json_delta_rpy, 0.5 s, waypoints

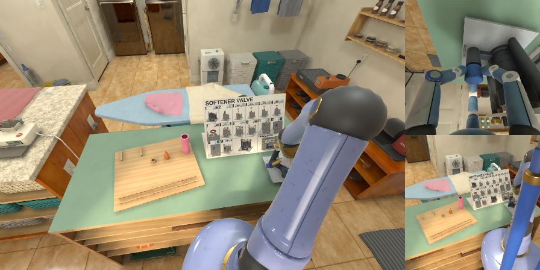R 401 -308 84, 6 -39 -92, 92 -33 20, 31, tips 0 -21 146, 19 16 147, -20 13 147. Base. Camera 20 140 750, 69 -9 -72, -13 -99 0

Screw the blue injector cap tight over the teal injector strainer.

{"arm": {"position": {"x": -1.3, "y": 0.8, "z": -1.2}, "rotation": {"roll": -0.1, "pitch": 0.4, "yaw": 0.0}, "grip": 0.29, "thumb": {"thumb_x": 0.0, "thumb_y": -5.8, "thumb_z": -0.2}, "index": {"index_x": 5.9, "index_y": 0.2, "index_z": 0.2}, "middle": {"middle_x": -5.8, "middle_y": 2.0, "middle_z": -0.9}}}
